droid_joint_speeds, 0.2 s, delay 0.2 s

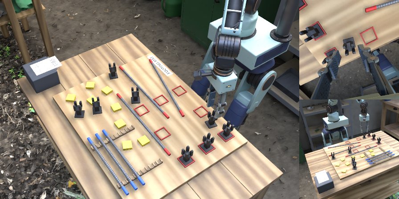R joints -22 22 15 121 -9 38 57, 363 232 966, 0 0 -100, -24 -97 0, 47. Torso joints 406. Base. Camera 1027 765 1893, -39 -55 -73, -82 57 0

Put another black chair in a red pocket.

[-0.07, 0.22, -0.07, 0.07, -0.11, -0.29, 0.06, 0.66, 0.001, 0.000, 0.000, 0.00]
